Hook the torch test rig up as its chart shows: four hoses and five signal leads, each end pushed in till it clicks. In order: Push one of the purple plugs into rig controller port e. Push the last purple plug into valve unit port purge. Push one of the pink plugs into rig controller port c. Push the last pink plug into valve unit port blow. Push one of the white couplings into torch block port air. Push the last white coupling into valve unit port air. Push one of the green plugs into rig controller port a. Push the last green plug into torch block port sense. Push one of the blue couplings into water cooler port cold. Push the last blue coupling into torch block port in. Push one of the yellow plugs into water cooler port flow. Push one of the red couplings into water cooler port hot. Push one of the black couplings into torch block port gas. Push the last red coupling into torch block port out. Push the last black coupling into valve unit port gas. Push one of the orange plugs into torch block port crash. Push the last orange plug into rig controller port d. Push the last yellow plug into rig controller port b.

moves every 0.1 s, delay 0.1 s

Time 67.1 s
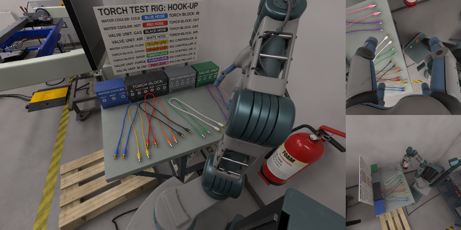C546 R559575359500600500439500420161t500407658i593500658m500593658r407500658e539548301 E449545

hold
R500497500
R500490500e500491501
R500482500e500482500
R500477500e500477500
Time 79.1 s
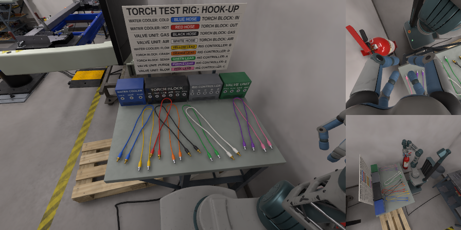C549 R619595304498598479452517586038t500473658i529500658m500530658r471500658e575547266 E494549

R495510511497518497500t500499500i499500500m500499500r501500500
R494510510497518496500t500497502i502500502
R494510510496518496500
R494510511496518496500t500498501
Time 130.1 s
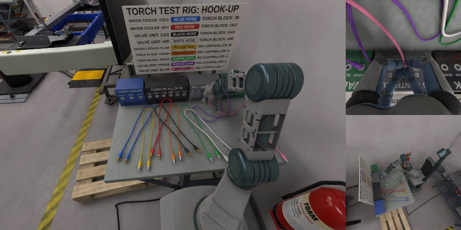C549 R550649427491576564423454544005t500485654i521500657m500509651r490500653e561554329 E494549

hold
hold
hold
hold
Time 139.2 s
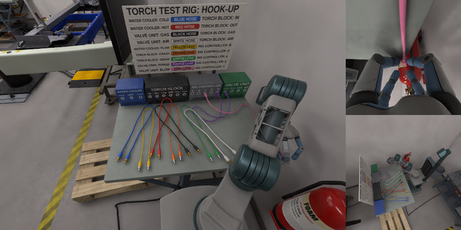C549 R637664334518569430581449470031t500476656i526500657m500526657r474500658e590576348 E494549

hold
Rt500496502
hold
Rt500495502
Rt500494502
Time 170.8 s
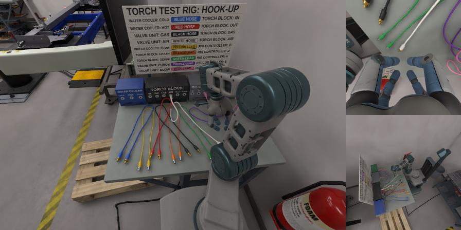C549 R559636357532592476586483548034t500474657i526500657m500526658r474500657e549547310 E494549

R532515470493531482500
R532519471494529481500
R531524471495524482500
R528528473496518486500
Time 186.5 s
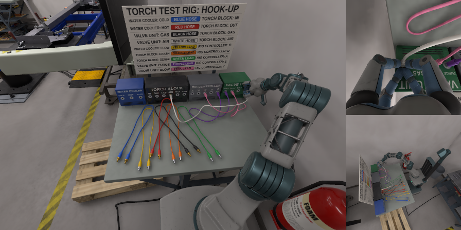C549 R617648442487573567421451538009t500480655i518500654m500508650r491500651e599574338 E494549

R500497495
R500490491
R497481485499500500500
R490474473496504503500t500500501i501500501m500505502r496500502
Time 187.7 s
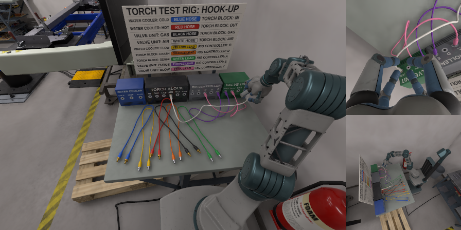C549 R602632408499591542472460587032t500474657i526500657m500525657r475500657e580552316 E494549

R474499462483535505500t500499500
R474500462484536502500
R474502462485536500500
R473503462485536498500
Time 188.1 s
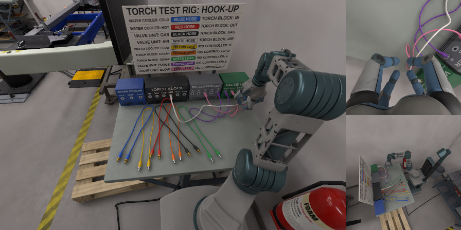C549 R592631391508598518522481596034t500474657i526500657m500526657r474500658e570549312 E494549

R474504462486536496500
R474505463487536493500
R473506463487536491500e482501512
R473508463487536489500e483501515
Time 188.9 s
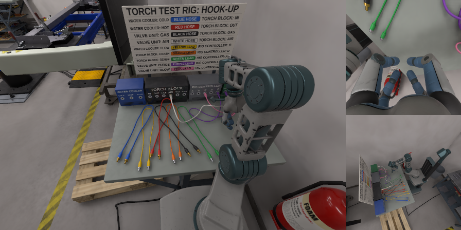C549 R572636358524591468593487533034t500473657i526500657m500526657r474500658e553548317 E494549

R475518465491531480500
R475523465492526481500
R478527467494520484500
R484527477497511490500
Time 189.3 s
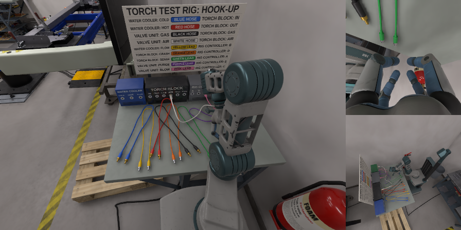C549 R562644342530578445592461494034t500473657i526500657m500526657r474500658e543549324 E494549

R491522488
R497513496
R500504499501501501500
R500500500
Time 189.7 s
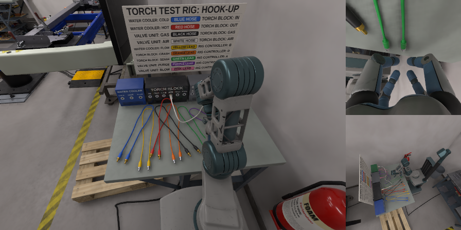C549 R558653335532574440587452487034t500473657i526500657m500526657r474500658e537550329 E494549

hold
hold
hold
hold
R499506504499499499500
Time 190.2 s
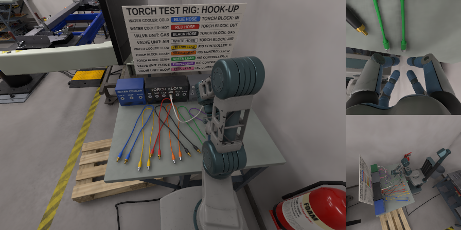C549 R557653335530574440587453485034t500473657i526500657m500526657r474500658e537550329 E494549

R497512507497499499500
R495517509496499498500
R496518508496499498500
R497517505497499499500
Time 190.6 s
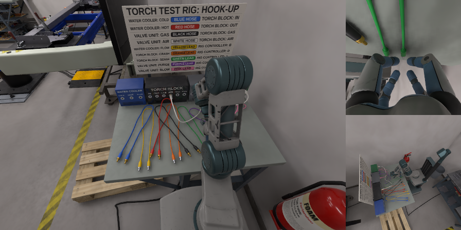C549 R556658337533571437586450489034t500473657i526500657m500526657r474500658e535553337 E494549

R499515503
R500510501
R500506500
R500504501
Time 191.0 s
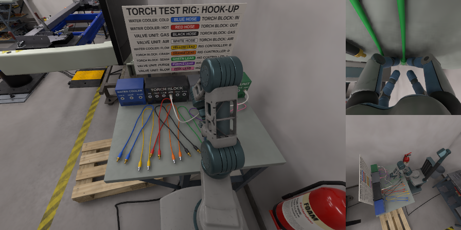C549 R556663339534569436586449490032t500475657i525500657m500526657r474500658e533558344 E494549

Ri503500501
hold
Rt500496502i505500502
Rt500495502
Ri506500502
Rt500494503i507500503
Rt500508502i492500502m500489501r512500500
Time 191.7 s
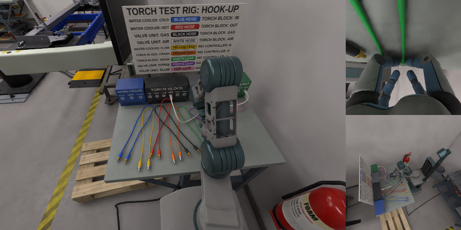C549 R555664339534569436586450490031t500476656i523500656m500526657r474500658e533558345 E494549

Rt500509501i491500501
R501503500t500502500i496500500m500492500r508500500
Rt500509493i485500490m500487491r513500491
Rt500520486i469500478m500474479r526500479
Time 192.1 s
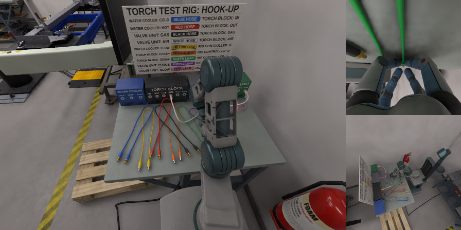C549 R555664339534570437586450490017t500480658i520500658m500516658r484500658e533558345 E494549

Rt500528481i460500468m500466470r534500470
Rm500472476r528500476
Rt500527483i460500469m500472477r528500477
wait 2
R500490501500499501500
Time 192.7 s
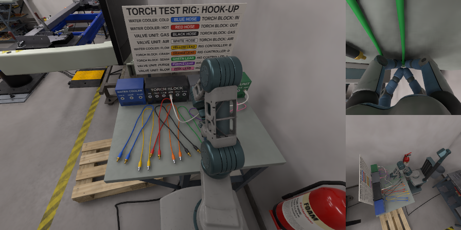C549 R556664339534570437586450490007t500483655i518500656m500509651r492500651e533558345 E494549

R499480504501497503500
R497472510503490509500t500522486i466500475m500477483r522500483
R495469516505482515500t500521488i467500477m500479485r521500485
R493471520506476519500t500524485i463500473m500475481r525500481
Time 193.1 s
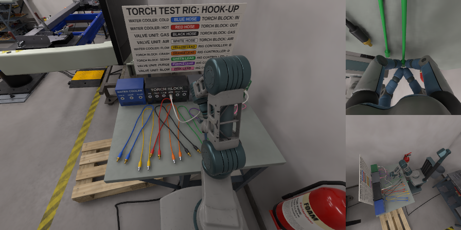C549 R555656342533575442591458498008t500482655i518500656m500509651r492500651e534554337 E494549

R492475522507473520500t500527483i460500469m500472477r528500477
R491479526507470519500e518492467
R491481527508469517500
R491484528508468515500
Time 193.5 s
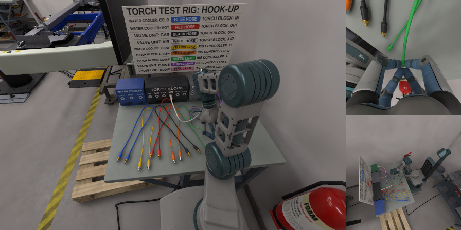C549 R551646353529588464593483534007t500483655i518500656m500509651r492500651e541548321 E494549

R490486529509468514500
R490488530509467512500
R491490530510467510500
R491492530511466508500
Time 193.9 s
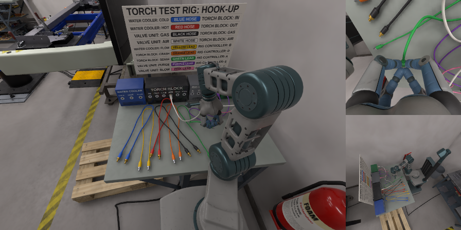C549 R546640366523597488569493572007t500483655i518500656m500509651r492500651e547547312 E494549

R491493531512466506500
R491494531512466504500
R491496531513466502500
R491498531514466499500
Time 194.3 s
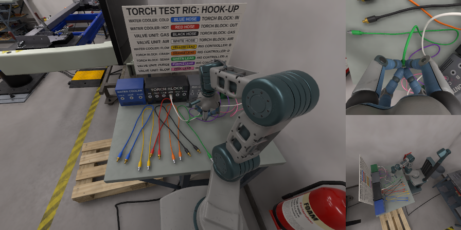C549 R542638380514598514527483595007t500483655i518500656m500509651r492500651e551547307 E494549

R491499531515467497500
R491501532515467496500
R492502532515467494500
R492504532516468492500
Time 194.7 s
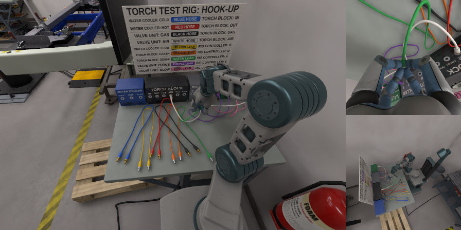C549 R537637394505592539478463590007t500483655i518500656m500509651r492500651e554547306 E494549

R492506531517469490500
R493509532518471488500
R493511533518473488500
R492516537515479490500
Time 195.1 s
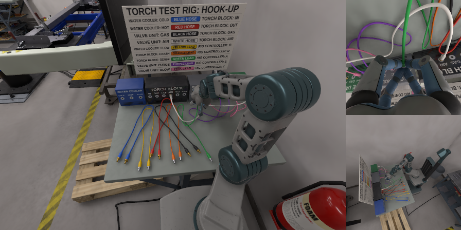C549 R533640408496579561437451560007t500483655i518500656m500509651r492500651e554547311 E494549

R493520539511486493500
R495521533506493496500
R497516522
R500509510
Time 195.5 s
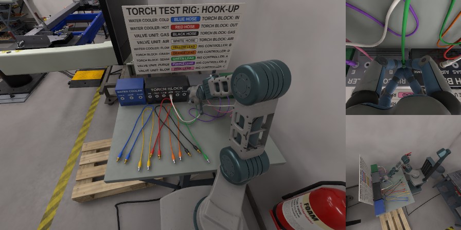C549 R530647423491571569423451541007t500483655i518500656m500509651r492500651e550551325 E494549

hold
R500501500t500524485i462500472m500474480r526500480
Rt500519489i469500479m500481486r519500486
Rt500514493i476500486m500488492r512500492
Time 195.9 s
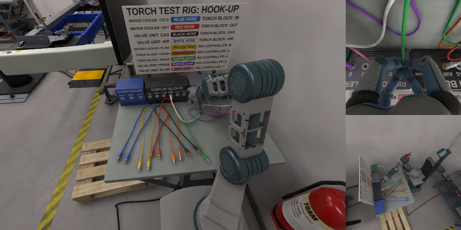C549 R530649425491571570423450541007t500483655i518500656m500509651r492500651e549552329 E494549

Rt500511495i481500490m500492496r507500496
hold
hold
hold
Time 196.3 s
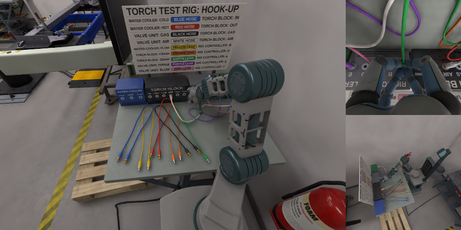C549 R530649425491571570423450541009t500482656i519500656m500510652r491500652e549552329 E494549

hold
R500500502
R499499504
R499499506
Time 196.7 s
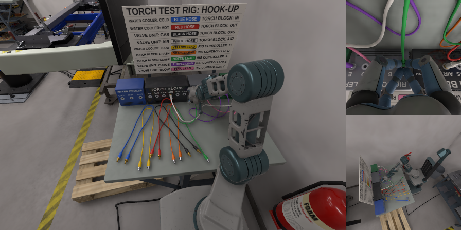C549 R530649425491571570423450541009t500482656i519500656m500510652r491500652e549552329 E494549

R499499506i480500489m500490494r510500494
R500500505
R500500503
R500500503
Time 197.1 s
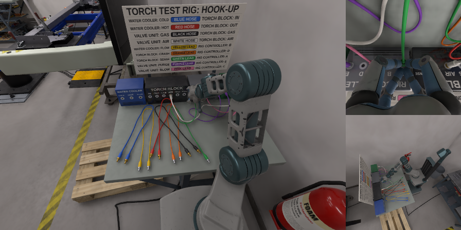C549 R529649427491571570423450541009t500482656i519500656m500510652r491500652e549553331 E494549

R500500503
hold
Rt500515492i475500485m500486491r514500491
Rt500518490i471500482m500482488r518500488
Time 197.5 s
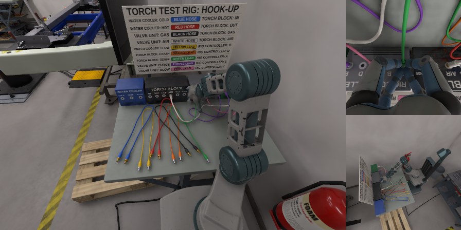C549 R529649428491571569423450541009t500482656i519500656m500510652r491500652e549553331 E494549

Rt500521488i467500478m500478485r521500485
Rt500524486i464500474m500475481r525500481
Rt500527482i459500467m500470475r529500475
R499500502
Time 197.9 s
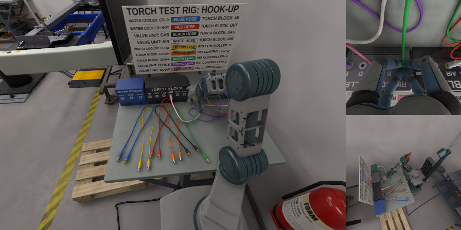C549 R529649428491571569423450541007t500483655i518500656m500509652r492500651e549553331 E494549

R499500504i459500468r529500476
R499499505
R499499505
R499499505
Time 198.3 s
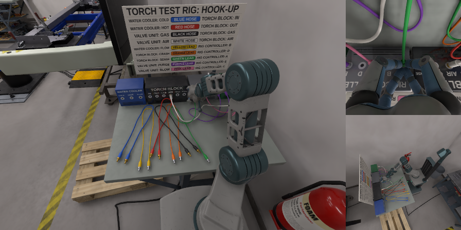C549 R529649429491572569423451541006t500484655i518500656m500509652r492500651e548553332 E494549

R499500506
R499500507
R499499508
R499499508
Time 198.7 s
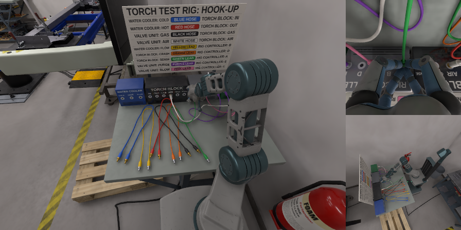C549 R529649429491572569423451541006t500484654i518500656m500509652r492500651e548554333 E494549

R499499509
hold
hold
hold
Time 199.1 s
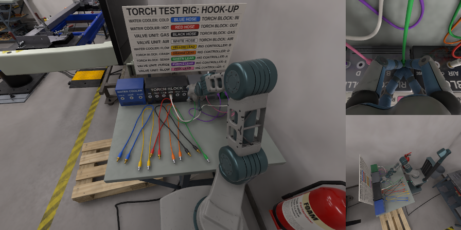C549 R529649430491572569423451541006t500484654i518500656m500509652r492500651e548554334 E494549

hold
hold
hold
hold
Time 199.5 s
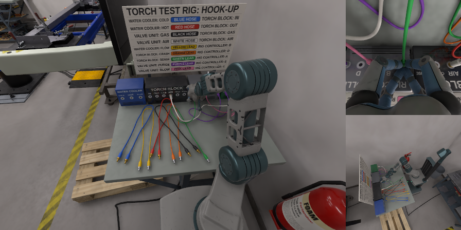C549 R529649430491572569423451541006t500484654i518500656m500509652r492500651e548554334 E494549

hold
hold
hold
hold
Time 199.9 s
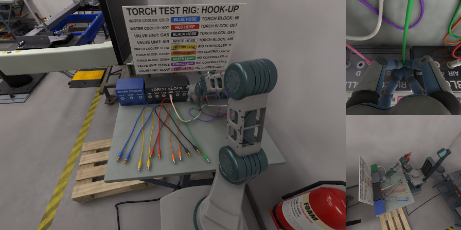C549 R529649430491572569423451541006t500484654i518500656m500509652r492500651e548554334 E494549

hold
hold
hold
hold
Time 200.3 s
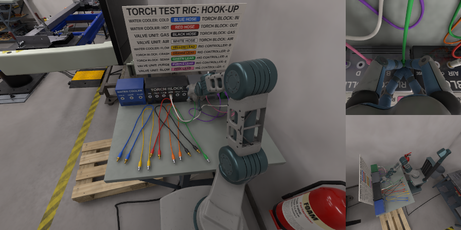C549 R529649430491572569423451541006t500484654i518500656m500509652r492500651e548554334 E494549

hold
hold
hold
hold
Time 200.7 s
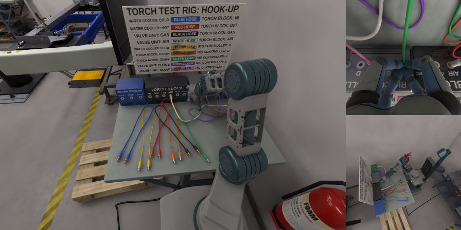C549 R529649430491572569423451541006t500484654i518500656m500509652r492500651e548554334 E494549

hold
hold
hold
hold
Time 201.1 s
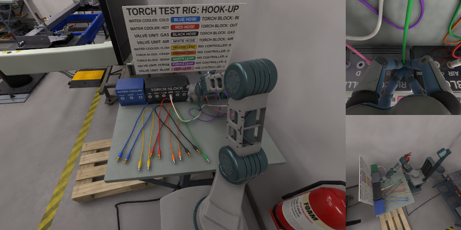C549 R529649430491572569423451541006t500484654i518500656m500509652r492500651e548554334 E494549

hold
hold
hold
hold
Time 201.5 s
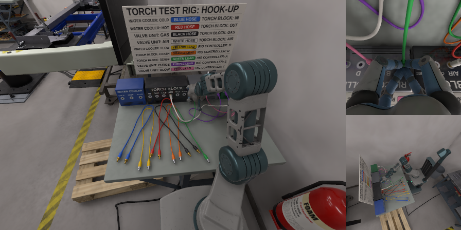C549 R529649430491572569423451541006t500484654i518500656m500509652r492500651e548554334 E494549

hold
hold
hold
hold
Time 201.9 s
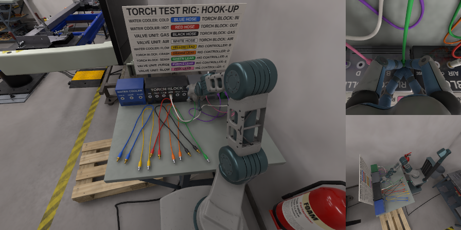C549 R529649430491572569423451541006t500484654i518500656m500509652r492500651e548554334 E494549

hold
hold
hold
hold
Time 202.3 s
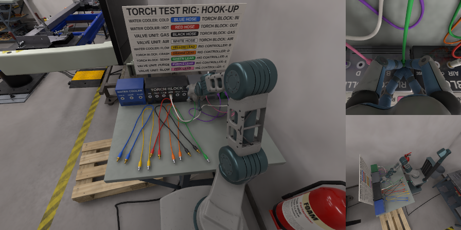C549 R529649430491572569423451541006t500484654i518500656m500509652r492500651e548554334 E494549

hold
hold
hold
hold
